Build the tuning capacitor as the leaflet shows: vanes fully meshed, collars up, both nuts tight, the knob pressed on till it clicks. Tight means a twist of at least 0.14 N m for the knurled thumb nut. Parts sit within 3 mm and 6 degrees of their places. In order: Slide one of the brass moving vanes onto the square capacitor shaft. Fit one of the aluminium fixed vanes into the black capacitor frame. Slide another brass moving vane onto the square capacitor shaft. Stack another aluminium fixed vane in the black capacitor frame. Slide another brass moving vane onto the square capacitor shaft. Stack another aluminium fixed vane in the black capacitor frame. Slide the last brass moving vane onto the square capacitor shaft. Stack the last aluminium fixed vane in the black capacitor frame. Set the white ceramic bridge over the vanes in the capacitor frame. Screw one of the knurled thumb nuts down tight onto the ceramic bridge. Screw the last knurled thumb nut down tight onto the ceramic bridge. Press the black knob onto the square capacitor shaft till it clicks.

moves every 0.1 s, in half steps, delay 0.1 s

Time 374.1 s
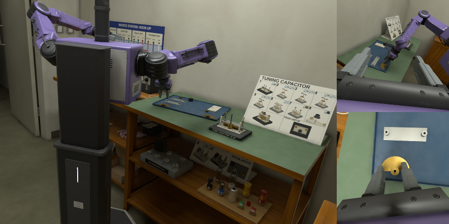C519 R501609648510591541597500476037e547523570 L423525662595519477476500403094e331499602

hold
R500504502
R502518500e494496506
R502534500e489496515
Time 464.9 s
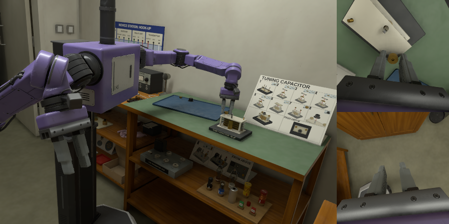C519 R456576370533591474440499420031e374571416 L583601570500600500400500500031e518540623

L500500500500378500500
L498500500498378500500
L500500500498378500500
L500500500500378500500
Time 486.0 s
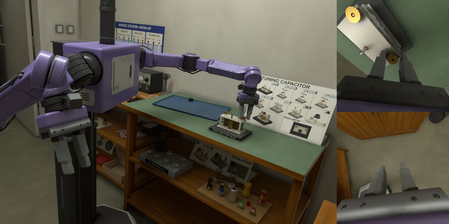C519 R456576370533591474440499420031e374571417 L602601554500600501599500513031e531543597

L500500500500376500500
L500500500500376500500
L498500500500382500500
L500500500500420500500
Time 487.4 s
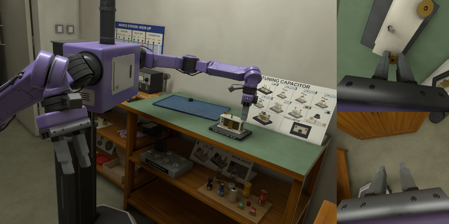C519 R456576371533591474440499420031e374571416 L602601554500600500539500592021e531545597

L500500500500618500500
L500500500500622500500
L500500500500624500500
L500500500500624500500
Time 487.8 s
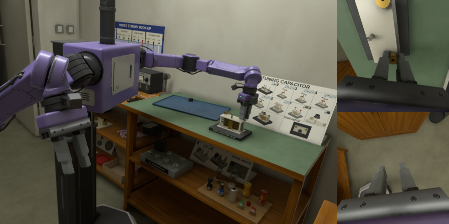C519 R456576370533591474440499420031e374571416 L602601554500600500590500543021e531543597

L500500500500624500500
L500500500500624500500
L500500500500624502500
L500500500500624502500
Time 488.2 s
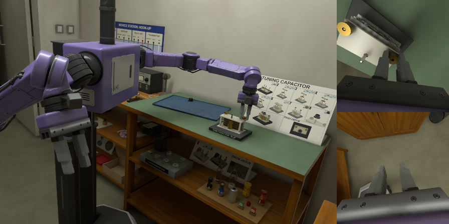C519 R456576371533591474440499420031e374571416 L602601554500600500594500465021e531541597

L500500500500624502500
L500500500500624500500
L500500500500624500500e500502502
L500500500500624500500
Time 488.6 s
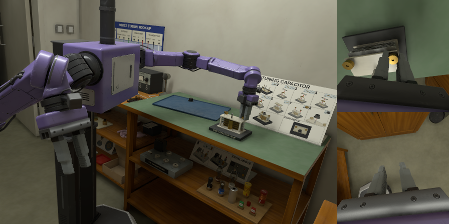C519 R456576371533591474440499420031e374571416 L602601554500600501540501408021e531539597

L500500500498624502500
L500500500498624502500
L500500500500624500500
L500500500500624500500
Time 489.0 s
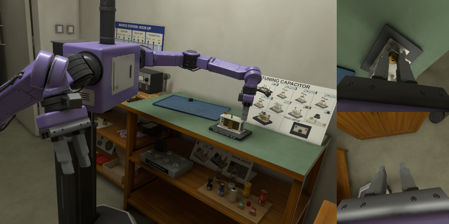C519 R456576370533591474440499420031e374571416 L602601554499600500462500407021e531539597

L500500500498624500500
L500500500498624500500
L500502500498624500500
L500502500500624500500
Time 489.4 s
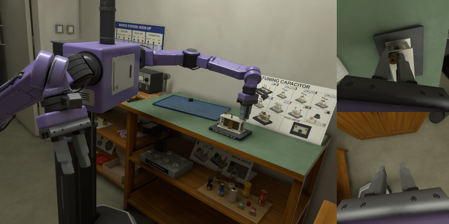C519 R456576370533591474440499420031e374571416 L602601554500600500407500462021e531537597

L500502500500624502500
L500502500500624502500
L500502500500624502500
L500502500500624502500
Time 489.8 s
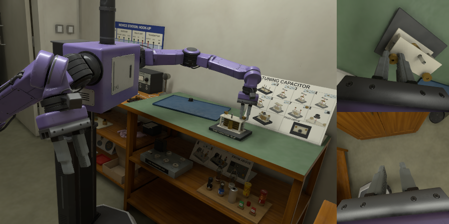C519 R456576370533591474440499420031e374571416 L602601554500600500408500540021e531536596

L500502500500624502500
L500502500500616502510
L500502500500580502500
L500500500500538500500
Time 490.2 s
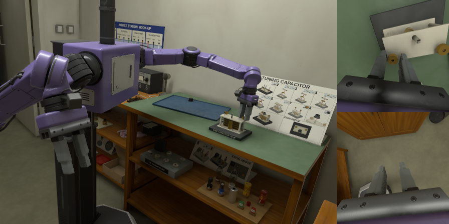C519 R456576371533591474440499420031e374571416 L602602554500600500462499592031e531535596

hold
hold
hold
hold
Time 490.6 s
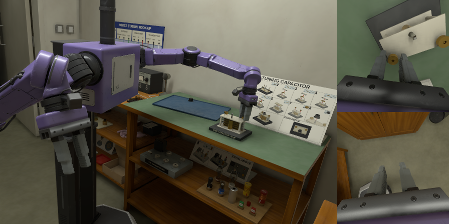C519 R456576371533591474440499420031e374571416 L602601554500600500471500596031e531534596

L500500500500456500500
L500500500500412500500
L500500500500382500500
L500500500500376500500e500510502
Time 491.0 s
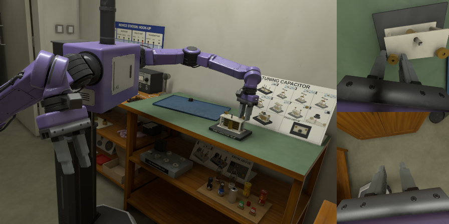C519 R456576370533591474440499420031e374571416 L602601554500600500440499580031e531535596

L498500500500376500500
L500500500500376500500
L500500500500376500500
L500500500500376500500
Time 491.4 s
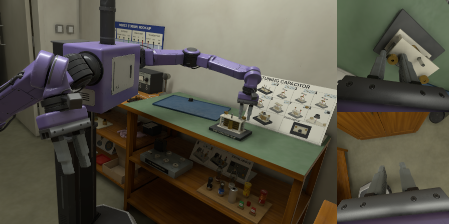C519 R456576370533591474440499420031e374571416 L602601554499600500401499513031e531536596

L500500500502376500500
L500500500502378500500
L500500500500378500500
L500500500500376498500e498514508
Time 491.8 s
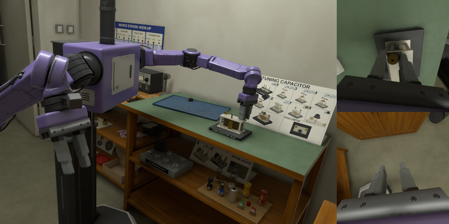C519 R456576370533591474440499420031e374571416 L602601554499600500422500438031e531537596

L500500502500376500500
L500500500502376500500
L500500500502376500500
L500500498502376500500
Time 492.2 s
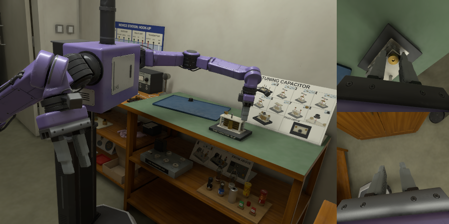C519 R456576371533591474440499420031e374571416 L603601554499600500490500401031e531539597

L498500500500376500500
L498500500500378500500
L500500500500378500500
L500500500502376500500
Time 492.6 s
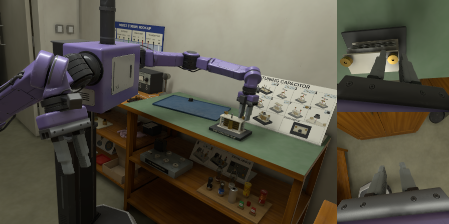C519 R456576370533591474440499420031e374571416 L602601554499600500564500423031e531540597

L500500500502376500500
L500500500502376500500
L500500502500376500500
Re500500500 L500500500500376500500e500516502
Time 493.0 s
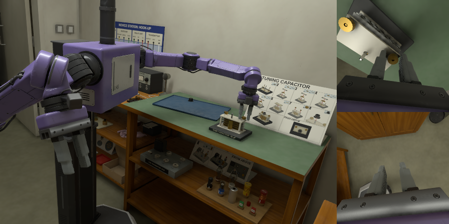C519 R456576370533591474440499420031e374571416 L602601554499600500600501492031e531541597

L500500500500378500500
L500500500502378500500
L500498500502376500500
L498500500500384500500
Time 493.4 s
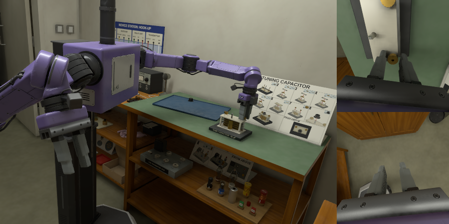C519 R456576371533591474440499420031e374571416 L603601554499600500575500566031e531544597

L500500500500420500500
hold
hold
L500500500500500500469
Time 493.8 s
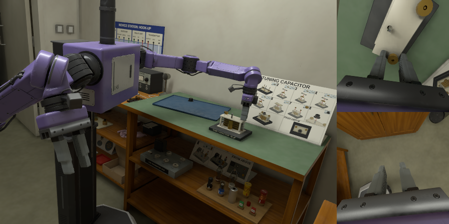C519 R456576371533591474440499420031e374571416 L602601554499600500539500592031e531545597

hold
hold
hold
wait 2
L498500500500544500500
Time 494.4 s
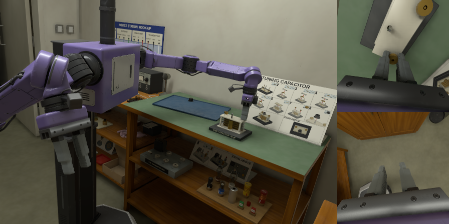C519 R456576370533591474440499420031e374571416 L603601554499600500539500592020e531545597

L498500500500588500500
L500500500500618500500
L500500500500622500500
L500500500498624500500
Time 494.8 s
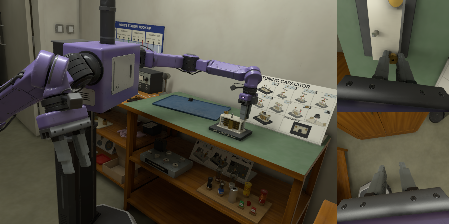C519 R456576371533591474440499420031e374571416 L602601554500600501581500559020e531544597

L500500500498624500500
L500500500500624500500
L500500500500624500500
L500500500500624500500
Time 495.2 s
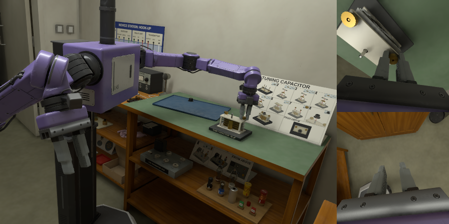C519 R456576371533591474440499420031e374571416 L602601554500600500599500483020e531542597

L500500500500622500500
L500500500500622500500
L500500500500624500500e500496500
L500500500500624502500
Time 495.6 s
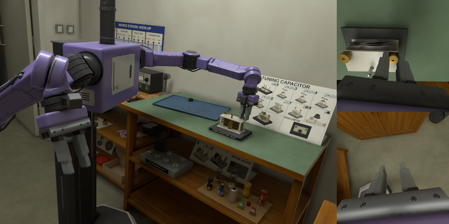C519 R456576371533591474440499420031e374571416 L602601554500600500557500418020e531540597

L500498500500624502500
L500498500500624500500
L500498500500624500500
L500498500498624500500
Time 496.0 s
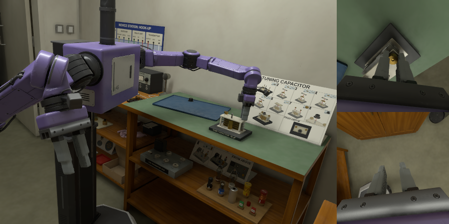C519 R456576370533591474440499420031e374571416 L602601554500600501481500402020e531539597

L500498500498624500500
L500498500498624500500
L500498500500624500500
L500498500500624500500
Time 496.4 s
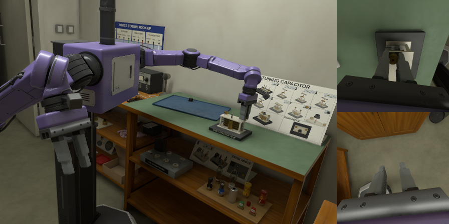C519 R456576370533591474440499420031e374571416 L602601554500600500416500445020e531537597

L500498500500622500500
L500498500498622502500
L500498500498624502500
L500498500500624502500
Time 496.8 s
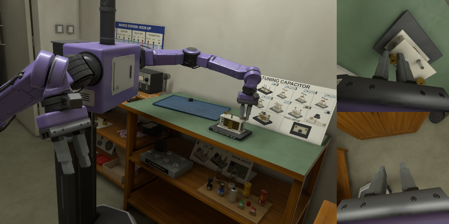C519 R456576371533591474440499420031e374571416 L602602554500600500402500521020e531536596

L500498500500624500500e498500502
L500498500500624500500
L500498500500616500512
L500498500500580500500
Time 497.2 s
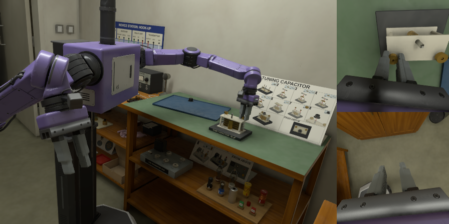C519 R456576371533591474440499420031e374571416 L603602554500600500447499585020e531535596

hold
hold
hold
hold
L498500500500456500500
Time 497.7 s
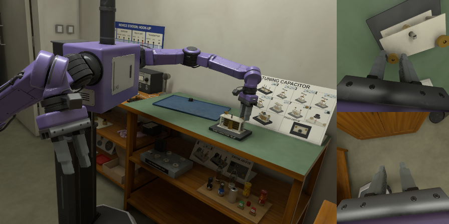C519 R456576370533591474440499420031e374571416 L603601554500600500470500595032e531535596

L498500500500412500500
L498500500500382500500
L500500500500378500500
L500500500500376500500
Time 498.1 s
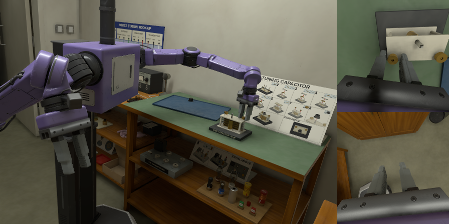C519 R456576370533591474440499420031e374571416 L602601554500600500432499573032e531535596

L500500500500376500500
L500500500500376500500
L500500500500376500500
L500500500502376500500e498510502
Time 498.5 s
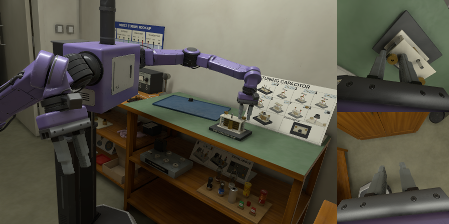C519 R456576370533591474440499420031e374571416 L602601554499600500400499503032e531536596

L500500500502376500500
L500500500502376500500
L500498500500378498500
L500500500500378498500
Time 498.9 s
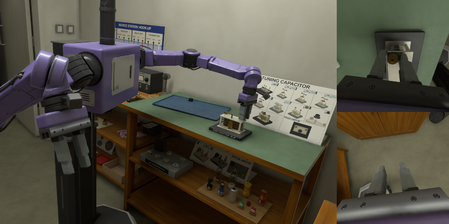C519 R456576370533591474440499420031e374571416 L602601554499600500429500430032e531538596

L500500502500376500500
L500500500500376500500
L500500500500376500500
L500500500502376500500
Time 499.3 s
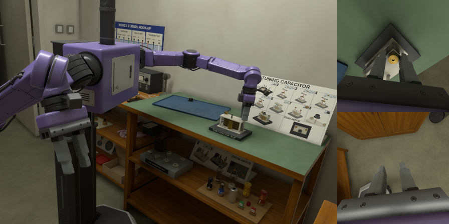C519 R456576371533591474440499420031e374571416 L602601554499600500500500400032e531539597

L500500500502376500500e502514500
L500500498500376500500
L500500500500378500500
L500500502500378500500
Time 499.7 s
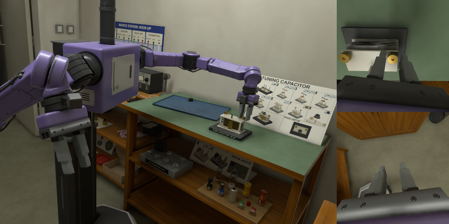C519 R456576370533591474440499420031e374571416 L602601554500600500572500430032e531541597

L500500502502376500500
L500500500500376500500
L500500500500376500500
L498500500500376500500
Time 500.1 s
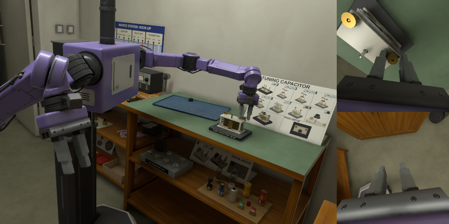C519 R456576370533591474440499420031e374571416 L603601554500600500600500502032e531542597

L498500500502376500500
L500500500500376500500
L500500500500384500500
L500500500500422500500
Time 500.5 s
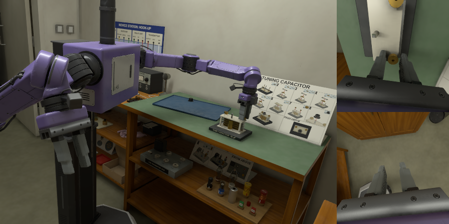C519 R456576371533591474440499420031e374571416 L602601554500600500568500573032e531544597

L500500500500462500500
hold
L500500500500500500469
hold
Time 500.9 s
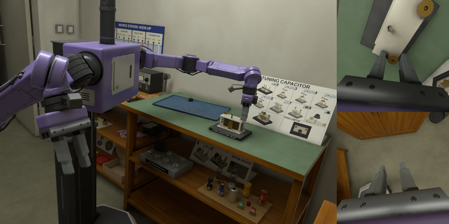C519 R456576370533591474440499420031e374571416 L602601554500600500538500592032e531544597

hold
L500500500500500500500
hold
hold
L500500500500544500500
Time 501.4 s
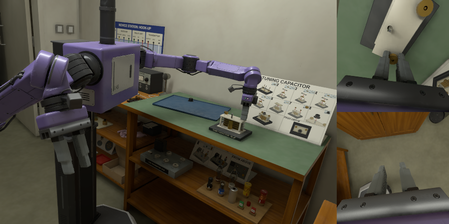C519 R456576370533591474440499420031e374571416 L602601554500600500539500592020e531544597

L500500500500588500500
L500500500500618500500
L500500500500624500500e498496502
L500500500500624500500
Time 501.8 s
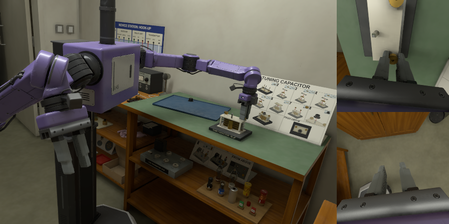C519 R456576371533591474440499420031e374571416 L602601554500600500581500559020e531543597

L500500500500624500500
L500498500500624502500
L500498500500624502500
L500498500500624502500
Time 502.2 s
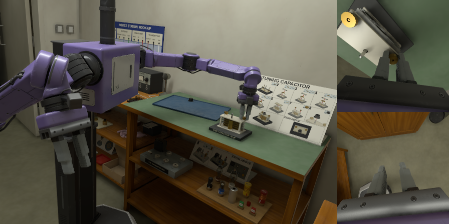C519 R456576371533591474440499420031e374571416 L602601554500600500599500483020e531542597

L500498500500624500500
L500498500500624500500
L498498500500624500500
L498498500498624500500
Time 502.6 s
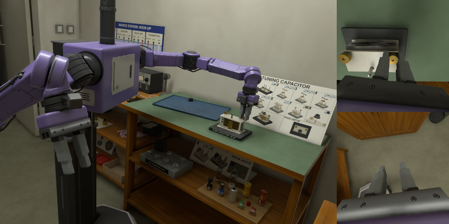C519 R456576370533591474440499420031e374571416 L603601554500600501556501417020e531540597

L498498500498624502500
L498498500500624502500
L498498500500624500500
L498498500500624500500
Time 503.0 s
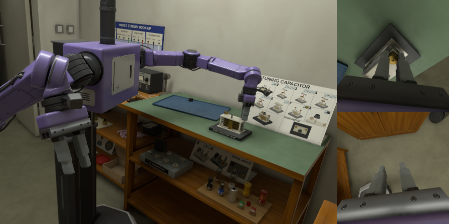C519 R456576370533591474440499420031e374571416 L603602554500600500480500402020e531538597

L498498500498624500500
L498498500498624500500e502500500
L500498500500624502500
L500498500500624502500
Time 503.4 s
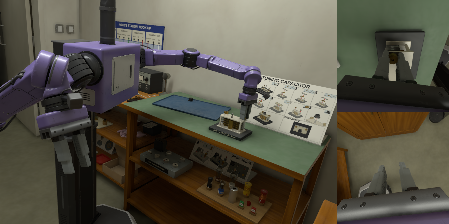C519 R456576370533591474440499420031e374571416 L603602554500600500416500446020e531537597

L500498500500624502500
L500498500498624500500
L500498500498624502500
L500498500498624502500
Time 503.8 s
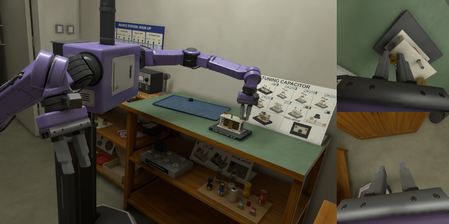C519 R456576370533591474440499420031e374571416 L602602554500600500403500523020e531536596

L500498500500624500500
L500498500500624500500
L500498500500616500512
L500498500500580500500
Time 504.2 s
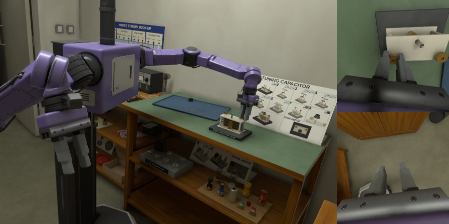C519 R456576370533591474440499420031e374571416 L602602554499600500448499585020e531535596

L500498500500538500500
hold
hold
hold
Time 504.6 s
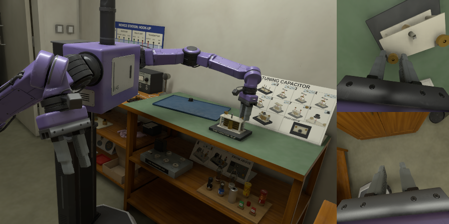C519 R456576370533591474440499420031e374571416 L603601554500600500472499596032e531534596

L498500500500456500500
L498500500500410500500
L500500500500382500500
L500500500500376500500
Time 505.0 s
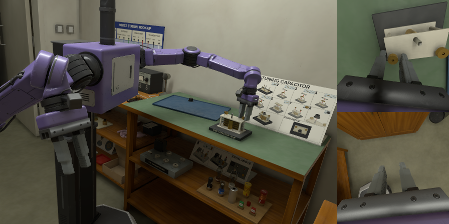C519 R456576370533591474440499420031e374571416 L602601554499600500440499580032e531535596

L500500500500376500500e500510504
L500500500500376500500
L500500502502376500500
L500500502502376500500
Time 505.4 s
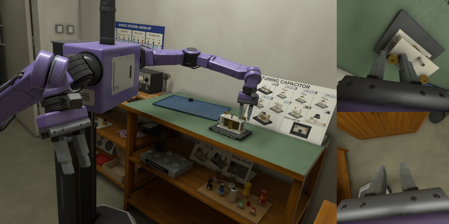C519 R456576370533591474440499420031e374571416 L602601554499600500401499514032e531536596

L500500500502376498500
L500500500500376498500
L500500500500376500500
L500500500500376500500
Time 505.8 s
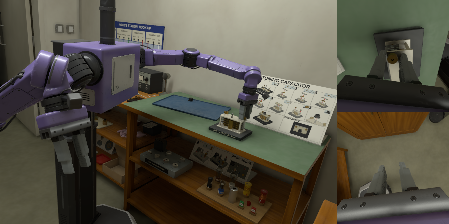C519 R456576370533591474440499420031e374571416 L602601554500600500421500438032e531537597

L500500500500376500500e500516504
L500500500502376500500
L500500500502376500500
L500500500502376500500
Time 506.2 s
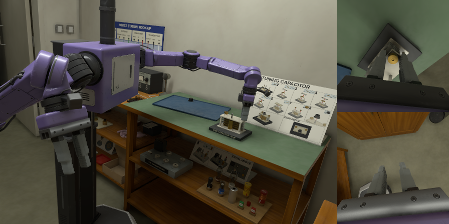C519 R456576370533591474440499420031e374571416 L602601554499600500490500401032e531539597

L500500500500376500500
L500500500500376498500
L500500500500376498500
L500500500502376500500
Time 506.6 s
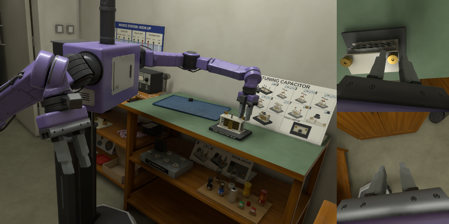C519 R456576370533591474440499420031e374571416 L602601554500600500564500423032e531540597

L500500500500376500500
L500500500500376500500
L498500500500378500500
L500498500500376500500
